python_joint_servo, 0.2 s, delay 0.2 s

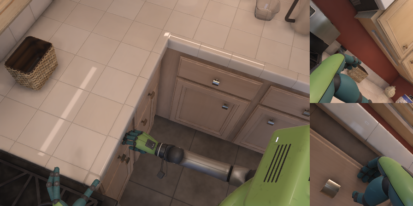R joints 8 1 -37 74 -15 6 20, 539 109 769, 60 46 -66, 52 40 75, 29, tips 15 23 124, 21 69 125, 4 65 123, -12 72 121, -28 74 109. L joints -28 13 40 138 88 -29 32, 390 348 1130, 72 -70 4, -67 -70 -25, 96, tips 15 12 123, 21 -106 124, 4 -106 125, -13 -107 122, -28 -104 102. Camera 86 318 1974, 41 -30 -86, -52 -85 5
right.servo_j([0.139, 0.013, -0.639, 1.291, -0.259, 0.109, 0.347])
right.gripper.move(0.029)
right.move_thumb(0.015, 0.023, 0.124)
right.move_index(0.021, 0.069, 0.125)
right.move_middle(0.004, 0.065, 0.123)
right.move_ring(-0.012, 0.072, 0.121)
right.move_little(-0.028, 0.074, 0.109)
left.servo_j([-0.493, 0.232, 0.706, 2.410, 1.534, -0.514, 0.557])
left.gripper.move(0.096)
left.move_thumb(0.015, 0.012, 0.123)
left.move_index(0.021, -0.106, 0.124)
left.move_middle(0.004, -0.106, 0.125)
left.move_ring(-0.013, -0.107, 0.122)
left.move_little(-0.028, -0.104, 0.102)

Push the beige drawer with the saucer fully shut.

right.servo_j([0.104, 0.071, -0.664, 1.373, -0.245, 0.065, 0.365])
right.gripper.move(0.044)
right.move_thumb(0.015, 0.021, 0.124)
right.move_index(0.021, 0.075, 0.126)
right.move_middle(0.004, 0.085, 0.127)
right.move_ring(-0.012, 0.074, 0.121)
right.move_little(-0.028, 0.076, 0.109)
left.servo_j([-0.493, 0.231, 0.707, 2.411, 1.535, -0.514, 0.556])
